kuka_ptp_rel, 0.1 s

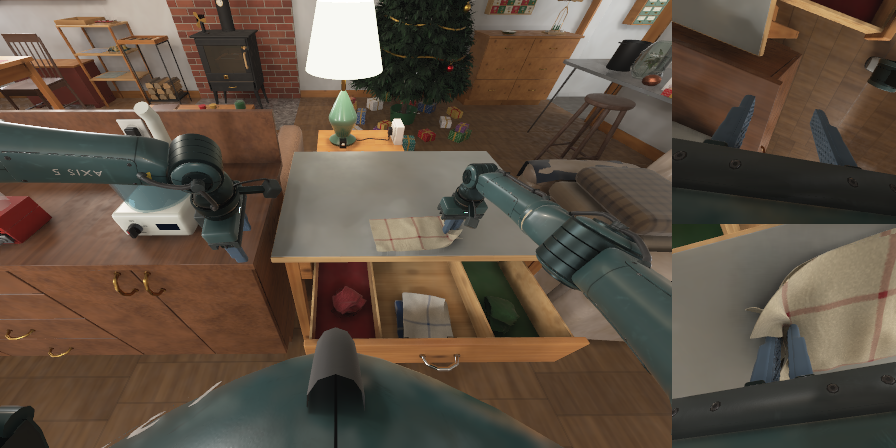R joints 66 24 -65 29 66 -71 0, 633 -347 774, 11 0 -99, -3 100 0, 10. L joints 110 46 -118 118 -96 69 -12, 438 188 941, 21 2 -98, -97 -10 -21, 62. Torso joints 389. Base. Head 0 45. Camera 110 0 1320, 71 0 -71, 0 -100 0

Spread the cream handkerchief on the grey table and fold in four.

R: PTP_REL {A1 0.68, A2 -0.11, A3 -2.68, A4 -0.61, A5 2.53, A6 0.48, A7 -0.08}
R: GRIP(6.8)
